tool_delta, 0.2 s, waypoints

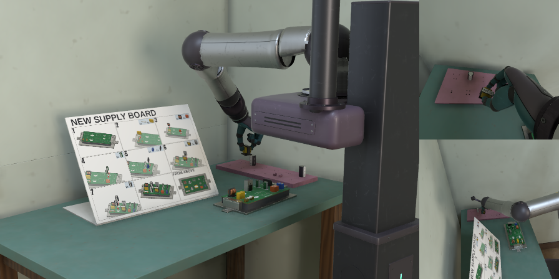R 128 412 1927, -13 95 28, 92 0 40, 10, tips 15 29 124, 15 64 125, 6 44 69, -10 41 61, -21 40 56. Base. Camera 513, 0 20 98, 100 0 0

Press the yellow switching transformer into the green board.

R419471471485500542490t500504499i500496499m500500500r500500500l500500501 B500500500
